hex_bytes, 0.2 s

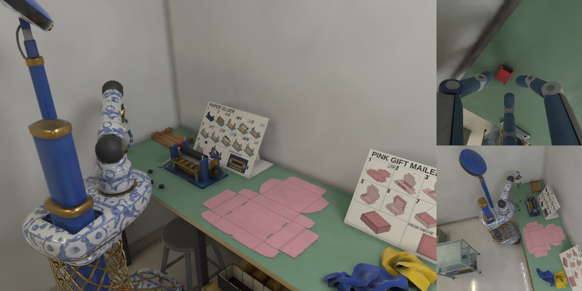R -578 873 1899, 1 100 0, 83 0 -56, 37, tips 0 -37 147, 18 10 147, -18 10 146. Base. Camera 915, -2 43 90, 100 6 0

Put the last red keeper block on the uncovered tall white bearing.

8127F88998077E481CBD4800800800800800800800800800800800800
